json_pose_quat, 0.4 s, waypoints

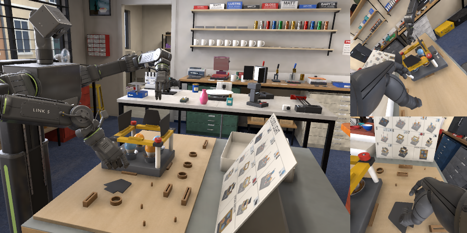R 498 -236 98, 1 52 -86, 90 -37 -21, 18, tips 14 18 90, 14 60 91, 5 37 55, -9 35 49, -18 34 45. L 493 196 250, 0 0 -100, -26 97 0, 60, tips 13 -3 105, 20 -76 106, 5 -75 105, -9 -34 55, -18 -33 49. Base. Camera 859 -964 476, -23 94 -26, 97 25 3
{"right": {"position": [0.498, -0.236, 0.098], "rotation": [0.223, -0.815, -0.514, -0.150], "gripper": 0.018, "thumb": [0.014, 0.018, 0.090], "index": [0.014, 0.060, 0.091], "middle": [0.005, 0.037, 0.055], "ring": [-0.009, 0.035, 0.049], "little": [-0.018, 0.034, 0.045]}, "left": {"position": [0.493, 0.196, 0.250], "rotation": [0.000, 0.131, -0.991, 0.000], "gripper": 0.060, "thumb": [0.013, -0.003, 0.105], "index": [0.020, -0.076, 0.106], "middle": [0.005, -0.075, 0.105], "ring": [-0.009, -0.034, 0.055], "little": [-0.018, -0.033, 0.049]}, "base": [0.000, 0.000, 0.000]}

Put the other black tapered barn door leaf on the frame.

{"right": {"position": [0.498, -0.237, 0.099], "rotation": [0.223, -0.815, -0.514, -0.149], "gripper": 0.010, "thumb": [0.015, 0.023, 0.091], "index": [0.015, 0.053, 0.091], "middle": [0.005, 0.036, 0.062], "ring": [-0.009, 0.033, 0.055], "little": [-0.018, 0.033, 0.050]}, "left": {"thumb": [0.013, -0.002, 0.105]}}
